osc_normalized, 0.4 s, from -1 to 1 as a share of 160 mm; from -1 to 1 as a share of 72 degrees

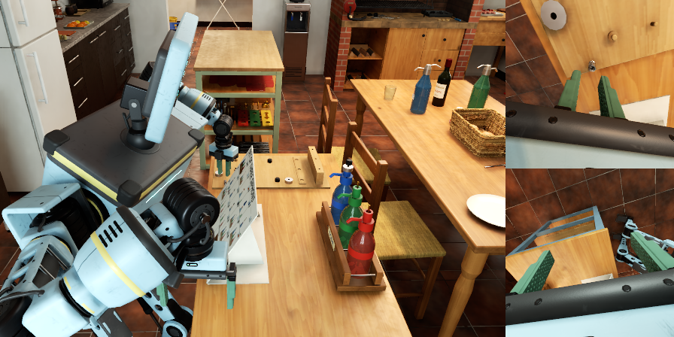R 421 -298 359, 0 -1 -100, -94 -34 0, 110. L 65 556 77, 0 -1 -100, 99 -10 0, 26. Base. Camera 699 -749 941, -31 80 -50, 93 37 2

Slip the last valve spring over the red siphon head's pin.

[0.000, 0.000, 0.000, 0.000, 0.000, 0.000, -1.00, -0.005, -0.012, -0.054, -0.001, 0.001, 0.007, 0.52, 0.000, 0.000, 0.000]
